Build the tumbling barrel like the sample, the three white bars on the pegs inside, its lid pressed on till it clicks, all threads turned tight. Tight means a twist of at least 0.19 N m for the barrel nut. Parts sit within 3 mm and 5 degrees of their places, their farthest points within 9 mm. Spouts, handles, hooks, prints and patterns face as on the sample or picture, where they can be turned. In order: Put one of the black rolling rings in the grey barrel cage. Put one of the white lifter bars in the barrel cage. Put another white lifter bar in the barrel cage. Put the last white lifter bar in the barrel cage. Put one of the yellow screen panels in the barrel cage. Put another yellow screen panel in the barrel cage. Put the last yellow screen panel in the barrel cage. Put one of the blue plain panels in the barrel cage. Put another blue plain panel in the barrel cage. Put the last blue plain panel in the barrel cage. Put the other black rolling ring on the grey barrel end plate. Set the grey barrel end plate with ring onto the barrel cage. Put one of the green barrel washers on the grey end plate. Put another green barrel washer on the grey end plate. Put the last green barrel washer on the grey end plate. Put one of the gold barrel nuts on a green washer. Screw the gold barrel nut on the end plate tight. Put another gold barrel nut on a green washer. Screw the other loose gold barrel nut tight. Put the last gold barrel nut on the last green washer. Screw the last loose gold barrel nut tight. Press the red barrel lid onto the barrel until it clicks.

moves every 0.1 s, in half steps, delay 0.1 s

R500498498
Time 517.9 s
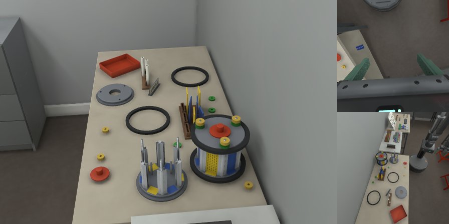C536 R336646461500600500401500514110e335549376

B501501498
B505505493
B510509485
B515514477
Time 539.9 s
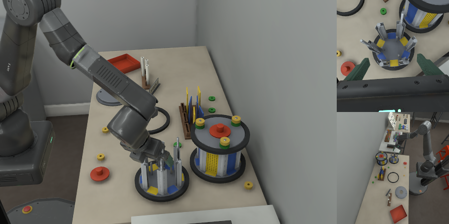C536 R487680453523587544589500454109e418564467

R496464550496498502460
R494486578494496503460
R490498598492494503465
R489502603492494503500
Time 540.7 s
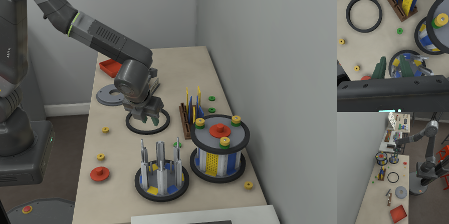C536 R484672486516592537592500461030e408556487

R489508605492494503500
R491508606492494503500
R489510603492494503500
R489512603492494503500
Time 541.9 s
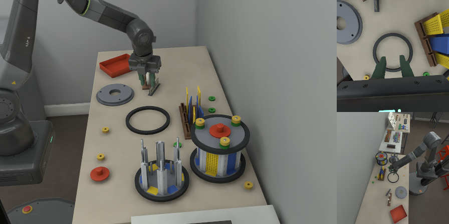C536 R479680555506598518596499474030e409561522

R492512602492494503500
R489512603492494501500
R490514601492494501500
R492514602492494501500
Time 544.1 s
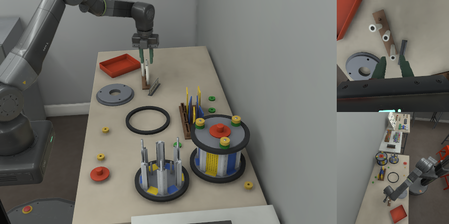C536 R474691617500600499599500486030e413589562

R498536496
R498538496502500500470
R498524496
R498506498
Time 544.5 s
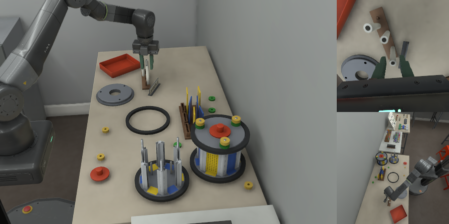C536 R474699617500600500599500486030e415591564

hold
hold
hold
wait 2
R500474498
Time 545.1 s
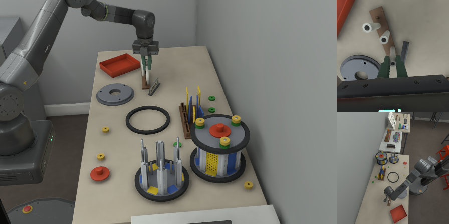C536 R474699617500600500599500486013e415592564

R500448496
R501434484500502500500
R503438468500504500500
R509448439500508500500
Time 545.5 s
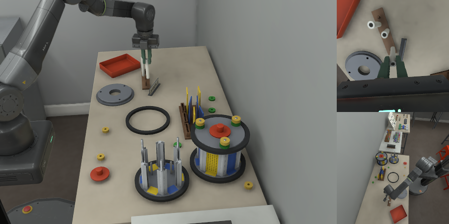C536 R475688615500600500599500485013e414587561

R513458411500510500500
R517466397500512500500
R517470393500512500500
R515472393498512500500
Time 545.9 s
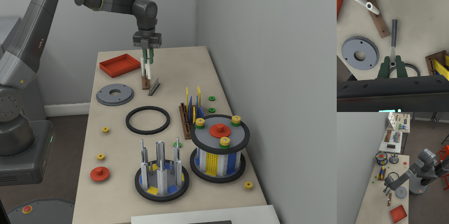C536 R478680596500600501597500477013e413577549

R515472393498512500500
R517472393500512500500
R517474391500512500500
R517474391498512500500
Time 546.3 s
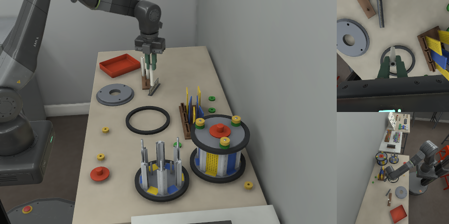C536 R482674572500600501595500468013e412568536

R517476393498512500500
R517476393500512500500
R517476391500514500500
R517476391498514500500
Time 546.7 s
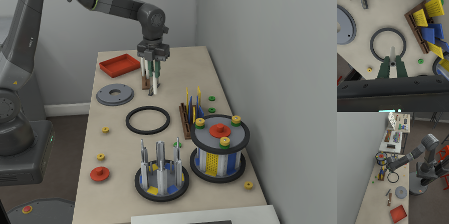C536 R486669549500600501591500459013e412563524

R515478393498512500500
R515478393500512500500
R517478391500512500500
R517478391498512500500
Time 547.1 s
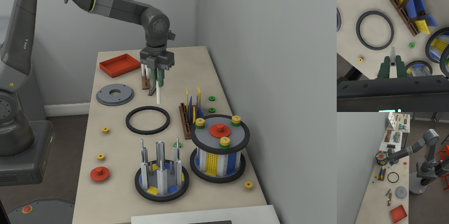C536 R490665525500600501587500450013e411559513

R517480393498512500500
R517480393500512500500
R517480391500512500500
R517482391498512500500
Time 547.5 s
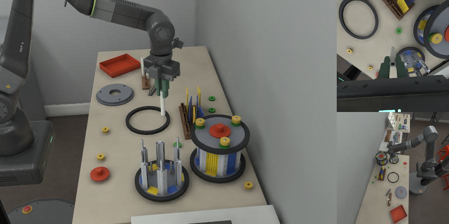C536 R494661502500600501582501443013e412558503

R517484393498514500500
R517484395500514500500
R514486401500512500500
R510492423498508498500
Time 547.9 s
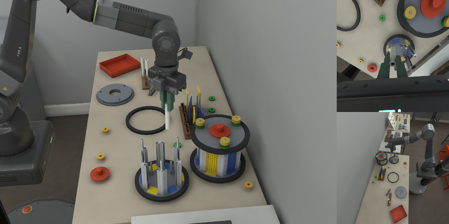C536 R498657478499600501576501435013e415559494

R506498448498506498500
R504500474
R501498492
hold
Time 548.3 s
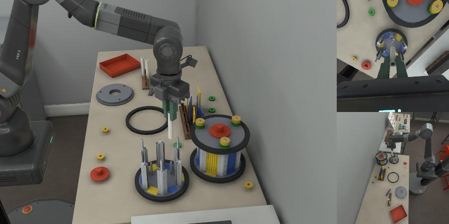C536 R500657468500600500573500432013e417561489

hold
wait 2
R498500502
R498500504
hold
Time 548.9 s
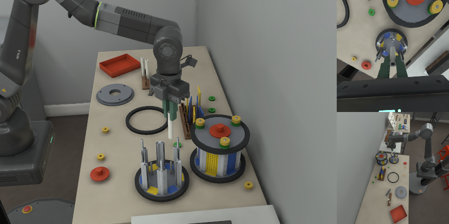C536 R500657468500600500573500432013e417561489

hold
hold
R496518500
R496540500
R498560500
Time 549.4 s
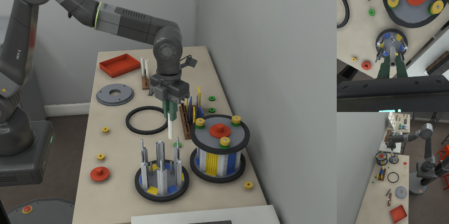C536 R500658469500600500573500432013e418561489

R498572500
R496576500
R496568500
R498550500
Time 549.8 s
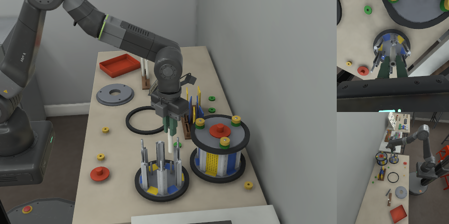C536 R499674468500600500573500432013e424565489

R498534500
R498522502
R498516502
R498510502
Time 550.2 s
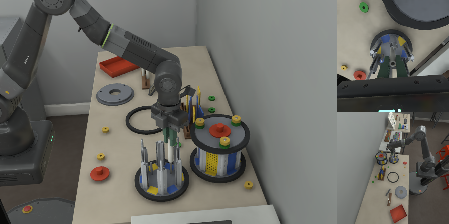C536 R499683468500600500573500432013e428568489

hold
R498498500
hold
hold
hold
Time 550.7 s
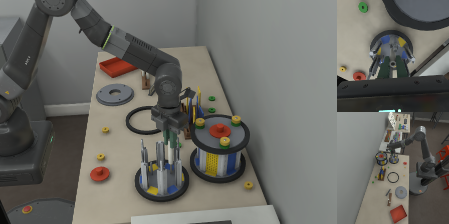C536 R499684468500600500573500432013e429568489

R498516502
R498536502
R498548500
R498546500
